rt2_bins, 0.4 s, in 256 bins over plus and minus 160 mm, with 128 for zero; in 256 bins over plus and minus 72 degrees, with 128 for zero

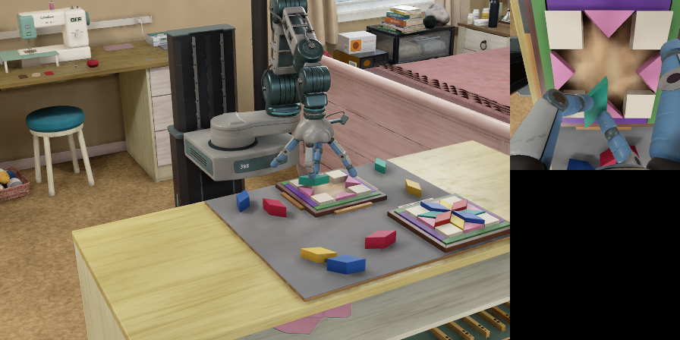R 395 95 81, 0 0 -100, 71 -71 0, 14, tips 0 -16 158, 111 0 148, 0 17 158, -116 0 146. Base. Camera 1927 -815 825, -83 40 -38, 44 90 -3

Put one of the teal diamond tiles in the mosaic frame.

0 128 128 126 128 128 127 255 128 128 128 128 128 128 128 128 128 127 128 127 128 128 128
